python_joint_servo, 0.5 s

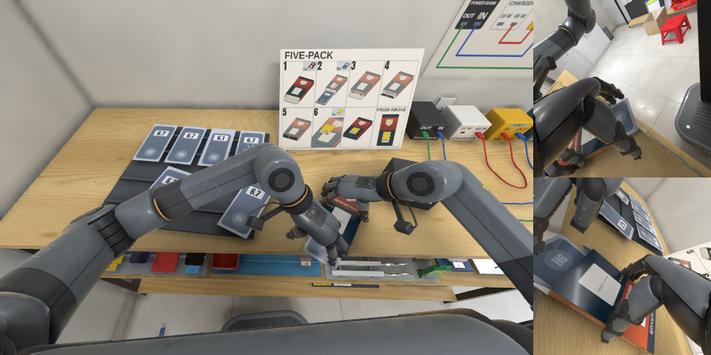R joints -17 55 6 124 -105 65 142, 393 -233 26, 6 -4 -100, 60 80 0, 96, tips 17 -14 122, 29 102 125, 6 100 125, -17 99 121. L joints 45 24 -56 105 -101 77 133, 289 -121 48, 1 -1 -100, 54 84 0, 92, tips 16 7 124, 29 -101 125, 6 -102 124, -13 -41 60. Torso joints 637. Base. Head -4 53. Camera 124 -6 533, 60 -4 -80, -7 -100 0
right.servo_j([-0.297, 0.967, 0.107, 2.164, -1.840, 1.138, 2.481])
right.gripper.move(0.096)
right.move_thumb(0.017, -0.014, 0.122)
right.move_index(0.029, 0.102, 0.125)
right.move_middle(0.006, 0.100, 0.125)
right.move_ring(-0.017, 0.099, 0.121)
left.servo_j([0.790, 0.414, -0.985, 1.840, -1.763, 1.351, 2.314])
left.gripper.move(0.092)
left.move_thumb(0.016, 0.007, 0.124)
left.move_index(0.029, -0.101, 0.125)
left.move_middle(0.006, -0.102, 0.124)
left.move_ring(-0.013, -0.041, 0.060)
torso.move(0.637)
base.move(0.000, 0.000, 0.000)
head.move(-0.073, 0.921)

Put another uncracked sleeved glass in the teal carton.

right.servo_j([-0.298, 0.966, 0.104, 2.160, -1.845, 1.137, 2.478])
right.gripper.move(0.083)
right.move_thumb(0.018, 0.000, 0.125)
right.move_index(0.030, 0.097, 0.125)
right.move_middle(0.005, 0.099, 0.125)
right.move_ring(-0.019, 0.097, 0.121)
left.servo_j([0.617, 0.810, -0.736, 1.970, -1.568, 1.402, 2.100])
left.move_thumb(0.017, 0.008, 0.124)
left.move_index(0.028, -0.101, 0.125)
left.move_ring(-0.013, -0.040, 0.066)
